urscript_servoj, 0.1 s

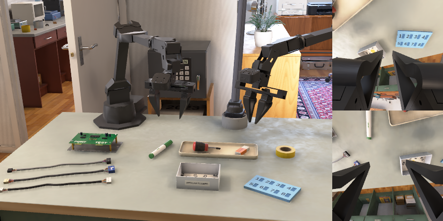R joints 47 24 66 -4 90 45, 401 -133 175, 6 -5 -100, -2 100 -5, 66. L joints 51 10 89 -8 62 33, 375 118 171, 29 -17 -94, 37 93 -5, 17. Camera 1546 262 603, -89 -32 -32, -32 95 -3
servoj([0.8117, 0.4205, 1.1478, -0.0752, 1.5642, 0.7896]) # right
rq_move(0) # right
servoj([0.8943, 0.1808, 1.5558, -0.1406, 1.0877, 0.5673]) # left
rq_move(188) # left

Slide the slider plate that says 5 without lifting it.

servoj([0.7994, 0.5302, 1.0648, -0.0863, 1.5259, 0.7588]) # right
servoj([0.8834, 0.1807, 1.6700, -0.1705, 0.8731, 0.5032]) # left
